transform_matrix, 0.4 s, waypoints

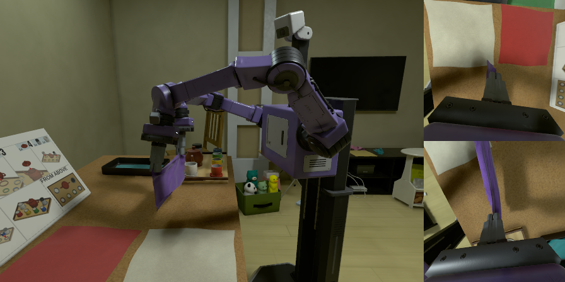R 523 49 180, 3 19 -98, 92 -39 -4, 2. L 600 231 185, 19 26 -95, 92 -39 8, 2. Base. Camera 547 900 410, -16 -96 -22, -99 17 -1
right matrix: 0.390 0.920 0.033 0.523 0.901 -0.389 0.190 0.049 0.187 -0.045 -0.981 0.180; gripper: 0.002
left matrix: 0.351 0.917 0.191 0.600 0.883 -0.392 0.258 0.231 0.311 0.078 -0.947 0.185; gripper: 0.002
base: 0.000 0.000 0.000

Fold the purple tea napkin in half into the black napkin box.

right matrix: 0.224 0.974 0.017 0.506 0.968 -0.224 0.110 0.020 0.111 -0.009 -0.994 0.163
left matrix: 0.219 0.974 0.059 0.551 0.951 -0.227 0.208 0.214 0.216 0.011 -0.976 0.166
